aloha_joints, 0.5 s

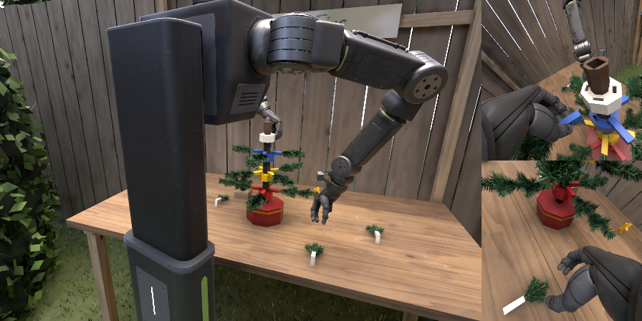R joints 81 45 -146 102 64 -14 34, 326 -223 106, -43 -9 -90, 64 67 -38, 45, tips 12 11 104, 20 68 105, 5 68 105, -8 34 56, -18 33 50. L joints 79 37 -96 93 112 -50 -28, 471 41 323, -28 -7 -96, -25 97 0, 7, tips 12 -28 105, 20 -48 105, 5 -47 105, -8 -36 47, -18 -35 43. Torso joints 851. Base. Camera -456 -450 541, 79 55 -29, 57 -82 0
[1.372, 0.651, -1.672, 1.620, 1.963, -0.865, -0.487, 0.09, 0.012, -0.028, 0.105, 0.020, -0.048, 0.105, 0.005, -0.047, 0.105, -0.008, -0.036, 0.047, -0.018, -0.035, 0.043, 1.418, 0.794, -2.552, 1.784, 1.114, -0.238, 0.586, 0.56, 0.012, 0.011, 0.104, 0.020, 0.068, 0.105, 0.005, 0.068, 0.105, -0.008, 0.034, 0.056, -0.018, 0.033, 0.050, 0.851, 0.000, 0.000, 0.000]

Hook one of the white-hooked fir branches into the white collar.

[1.371, 0.652, -1.672, 1.621, 1.963, -0.865, -0.488, 0.00, 0.012, -0.043, 0.100, 0.019, -0.042, 0.103, 0.004, -0.037, 0.100, -0.008, -0.036, 0.046, -0.018, -0.035, 0.043, 1.166, 0.896, -2.216, 1.641, 1.894, -0.481, -0.722, 0.56, 0.012, 0.010, 0.104, 0.020, 0.068, 0.105, 0.005, 0.069, 0.105, -0.008, 0.034, 0.055, -0.018, 0.033, 0.049, 0.851, 0.000, 0.000, 0.000]
